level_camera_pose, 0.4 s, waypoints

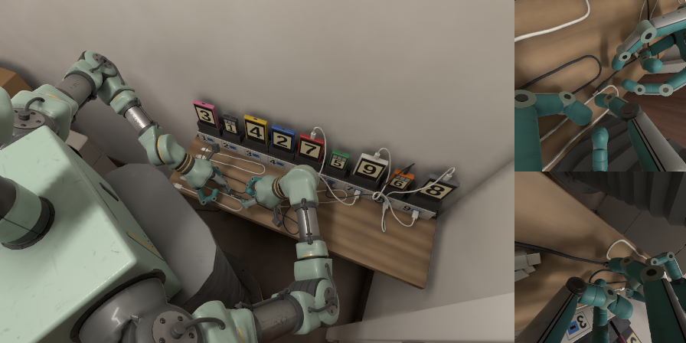R -67 881 386, -61 78 17, -74 -63 22, 31, tips 0 28 102, 19 11 147, -18 10 146. L -138 872 406, 65 73 -20, 70 -68 -20, 10, tips 0 0 146, 16 -10 108, -17 -10 109. Base. Camera 1705, -4 88 48, 100 5 0
R483720346439578517426437522031t500500500i500500500m500500500 L466718351565573480570432480010t500500500i500500500m500500500 B500500500

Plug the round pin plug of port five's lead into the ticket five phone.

R483723346440578518426437522031t500500499 L467722351565573480570432479010t500499500i500500501
